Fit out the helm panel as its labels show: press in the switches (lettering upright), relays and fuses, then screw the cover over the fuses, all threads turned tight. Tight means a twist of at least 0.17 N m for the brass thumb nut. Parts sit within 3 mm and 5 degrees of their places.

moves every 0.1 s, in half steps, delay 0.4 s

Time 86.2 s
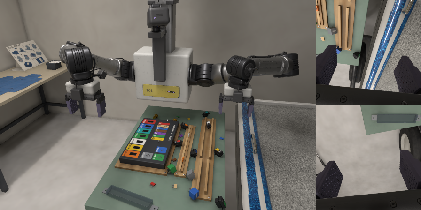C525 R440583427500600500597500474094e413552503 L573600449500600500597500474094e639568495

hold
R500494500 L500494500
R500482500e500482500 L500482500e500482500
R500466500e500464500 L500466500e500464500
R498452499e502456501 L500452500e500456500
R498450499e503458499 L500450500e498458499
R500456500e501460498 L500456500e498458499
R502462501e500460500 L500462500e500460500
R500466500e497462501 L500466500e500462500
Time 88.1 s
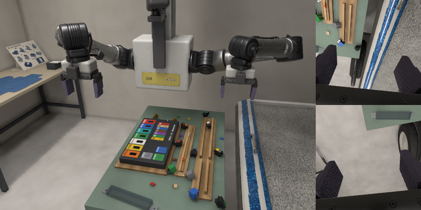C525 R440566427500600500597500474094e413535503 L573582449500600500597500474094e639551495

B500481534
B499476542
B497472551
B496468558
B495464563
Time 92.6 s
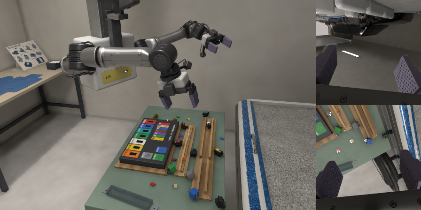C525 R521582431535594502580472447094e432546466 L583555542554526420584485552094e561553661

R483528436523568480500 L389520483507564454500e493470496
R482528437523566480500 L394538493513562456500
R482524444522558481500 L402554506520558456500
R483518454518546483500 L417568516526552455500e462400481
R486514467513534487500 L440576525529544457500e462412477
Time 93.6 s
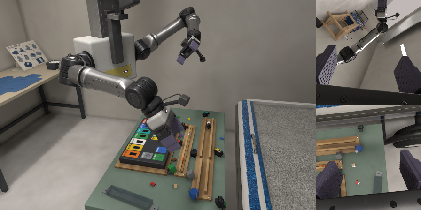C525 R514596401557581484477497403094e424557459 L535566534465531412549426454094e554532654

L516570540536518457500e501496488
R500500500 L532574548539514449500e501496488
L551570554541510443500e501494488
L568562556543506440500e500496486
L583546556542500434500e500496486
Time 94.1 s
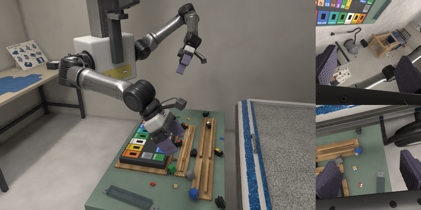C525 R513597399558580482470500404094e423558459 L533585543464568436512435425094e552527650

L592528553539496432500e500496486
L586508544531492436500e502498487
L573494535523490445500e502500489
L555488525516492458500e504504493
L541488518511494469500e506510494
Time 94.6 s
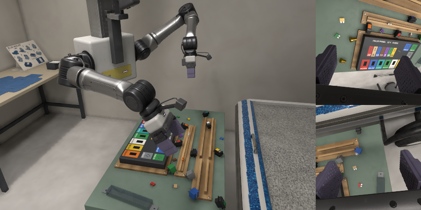C525 R513597399558580482471500404094e423558459 L550601558509595471480473406094e553526648

L525492510506496480500e508514498
L513494506503498488500e509514501
hold
L502500501
hold
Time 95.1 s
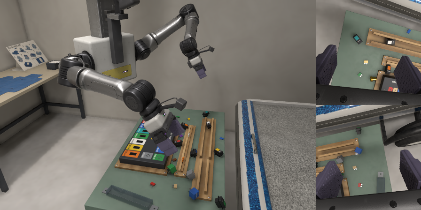C525 R513597399558580482471500404094e423558459 L566600566549587489482498402094e554527646

hold
R477498513499496504500 L482500495503508507500e504510501
R452496528500492510500 L458498491508518513500e512522501
R423494542502488511500 L428496485509524518500e517530492
R407494555504486512500 L405496479510530521500e521532483
R398494561504484512500 L396494478509534523500e519530472
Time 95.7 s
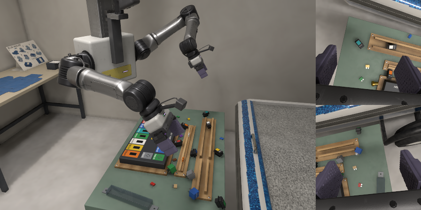C525 R513597399558580482471500404094e423558459 L567599567552585490482500402094e555529646

R401494561504484512500 L399494478507534522500e510512463
R419494549502488511500 L422494483507528519500e502498468
R442496536502490508500 L446496487504522515500
R468498522503492507500 L471498493502512508500
R486498510 L489500498501506506500
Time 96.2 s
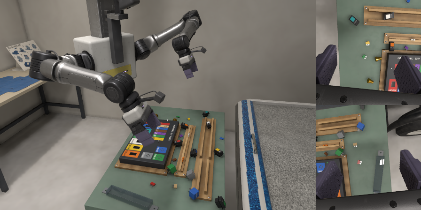C525 R492595411551585490481499402094e398549456 L547598562534593487459503409094e559536643

R496500502502498501500
R500500500
hold
hold
R509508518501490498500 L492508483495510497500
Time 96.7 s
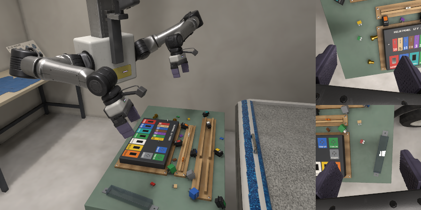C525 R478594420546589495489500401094e383547457 L534597559521597486444500417094e560536638

R518518541502480497500 L483516462490520493500
R528528562501474496500e507506497 L470526437488526489500
R536534580501470496500 L461534418486528488500
R539536589502468494500 L458538409485530487500e493500399
R540538590503470492500 L458536412484530484500e490502401
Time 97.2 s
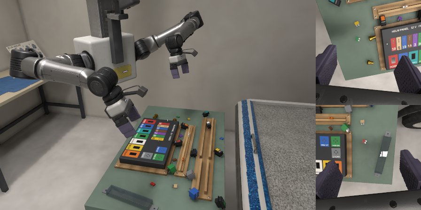C525 R479595423546589498495501400094e383548457 L533598557521596482439499421094e560536637

R542538591503470492500 L465528430487526487500e491508421
R540536587501470491500 L478520451490520490500e493508449
R529528571501474491500 L491510474493512493500e496506473
R521520551503480492500 L497504491496506495500e500504490
R511512527501488496500
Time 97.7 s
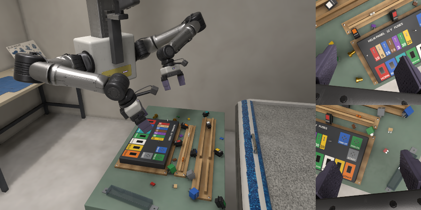C525 R489605445550586513523501403094e387551456 L523607535526590464420499440094e559536613

R505504511499492497500
L500500500
hold
hold
R515488496501512496500 L516490494498488496500
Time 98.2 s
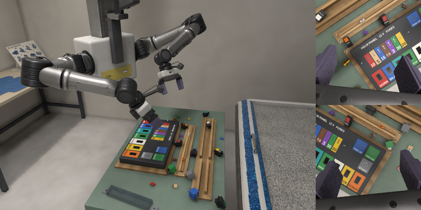C525 R496611460551583523541500409094e392555454 L521609530527587458415500447094e558537605

R536476490501522491500 L535476487496476492500
R561458485502530487500 L562458479492464490500
R579444483501536484500 L584446472489456488500e488474504
R587436479502538482500 L593440469487454484500e484472499
R584438480503536481500 L590440471485458483500e486480495
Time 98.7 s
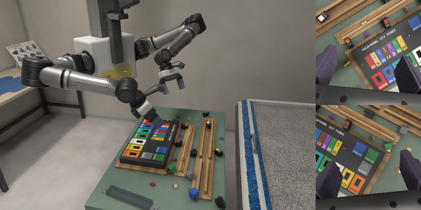C525 R498609459555581521537499407094e393555454 L523608529531586459419501442094e558537605

R566450484502532482500 L569452477486464485500e489484495
R543466490503524485500 L545468487490474490500
R521482495501514491500 L523484494493484493500
R507494497501506496500 L509494497496492495500
R501500498
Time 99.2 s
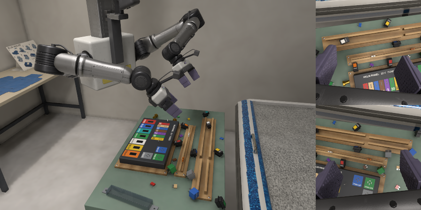C525 R519594454571571502505499400094e406545458 L545593521556576467448502415094e555531605

hold
hold
R499518516502504508460
R494540534504508515460e519490508
R491562557504508519460e522508500
R488580567504508522500e529526496
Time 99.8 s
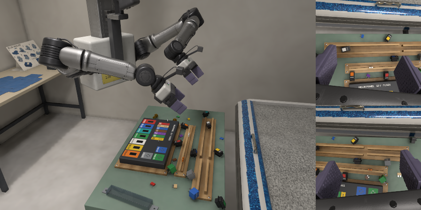C525 R523591453575567496495500400094e410540461 L550590520563572470457500410094e554530604

R490586573505508521460e536524500
R491588574504508519460e539530500
R491590574504508519462e545532501
R493590570505508518500
R494592566502508518500
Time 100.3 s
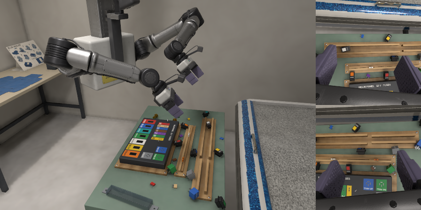C525 R522603464564576494489502401081e415541461 L550590520563572470457500410094e554530604

R496592563502508518500
R500594560503508517500e568538522
R504596551503508517500
R508580532503508514500
R510558514500506510500e530550509
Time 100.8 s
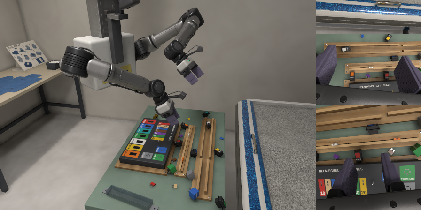C525 R519628484549587492481502402036e429550463 L550590520563572470457500410094e554530604

R511536502e510540500 L498500499
R506520499e502530497
R504508498e498516496
hold
R501502498
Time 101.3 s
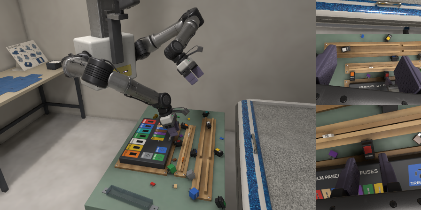C525 R521651495536593491474501404034e443563468 L550590520563572470457500410094e554530604

hold
hold
hold
R501508498
R506518499
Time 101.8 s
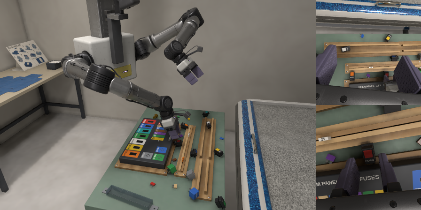C525 R522654495536593491474501404034e444567467 L550590520563572470457500410094e554530604

R507528500
R510532500501498498500
R511528498
R508520498
R506514499
R503510499
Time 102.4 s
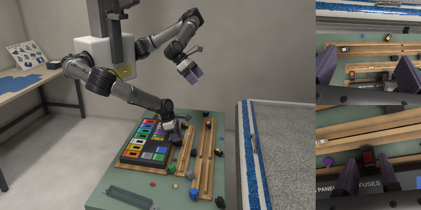C525 R523659494536593491474501404034e445570468 L550590520563572470457500410094e554530604

hold
R501502498
R501500498500500500466
hold
hold
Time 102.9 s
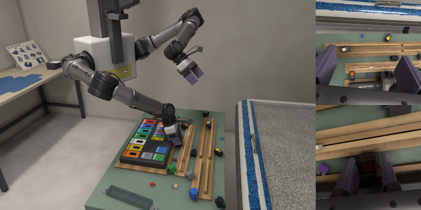C525 R525663494536593492474501403034e446575469 L550590520563572470457500410094e554530604

hold
hold
hold
hold
hold
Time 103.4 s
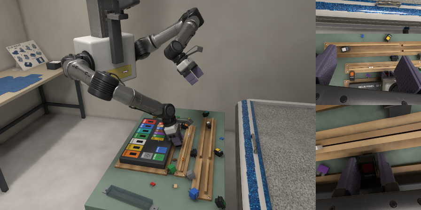C525 R525663494536593492474501403026e447575469 L550590520563572470457500410094e554530604

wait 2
R500486500
R499472502
R494454508502500504500e497460501
R485440522502500508500
R466436550503500514500
R446442577505500518500
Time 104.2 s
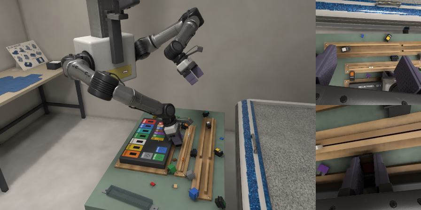C525 R525662494537593492474501403020e446574469 L550590520563572470457500410094e554530604

R434454591505500521500e505452513
R429468597505500521500e514458519
R429480602505500521500e522470525
R428490603505500521500e528482526
R426508602504500522500e539498531
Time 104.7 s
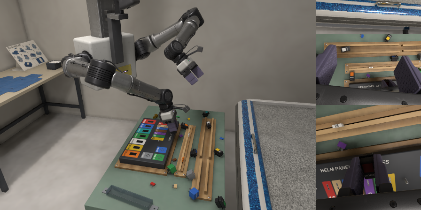C525 R518647504528596494474501403020e445562469 L550590520563572470457500410094e554530604

R432524594504500522500e545514533
R451538568505500518500e540532527
R474544538504500512500e529536517
R490538515
R498524503
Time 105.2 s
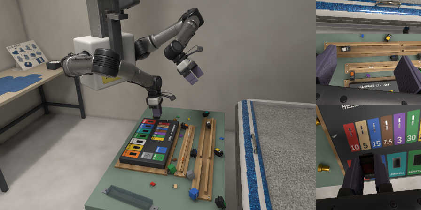C525 R498643531509600498474500403020e452555476 L550590520563572470457500410094e554530604

R500512500
hold
hold
R500500500
hold
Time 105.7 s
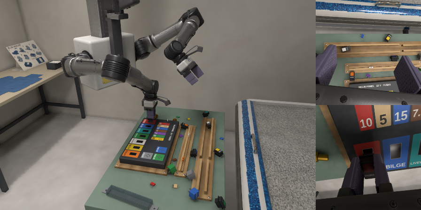C525 R491652541499600500474500403020e458562480 L550590520563572470457500410094e554530604

hold
R500506500
R500512500
R500514500
R500512500
R500512500
R498514499
R498516499
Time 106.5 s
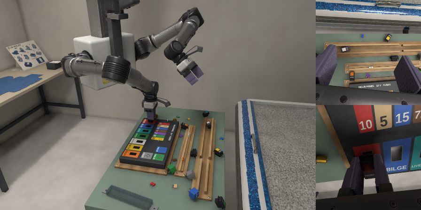C525 R491654541500600500474500403020e459563480 L550590520563572470457500410094e554530604

R498518499
R497520501
R496528499
hold
hold
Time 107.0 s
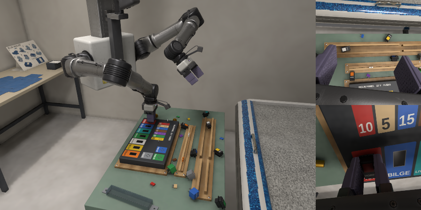C525 R490658541500600500474500403020e459566480 L550590520563572470457500410094e554530604

R497516501
R498506499
R498500499
R500496500e502492504
R500494500e504486505
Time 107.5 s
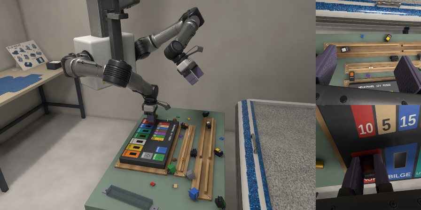C525 R490658541500600500474500403020e459567480 L550590520563571470457500410094e554530604

Re504490505
hold
hold
R500494500499500502511
hold
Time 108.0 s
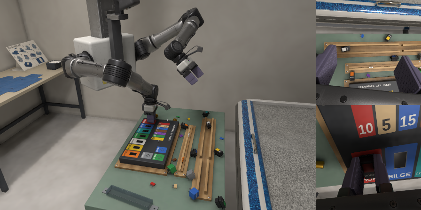C525 R490658541500600500474500403020e459566481 L550590520563572470457500410094e554530604

hold
hold
hold
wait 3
R498500499 L501502503499498502460
R498488499 L505514513497490512460
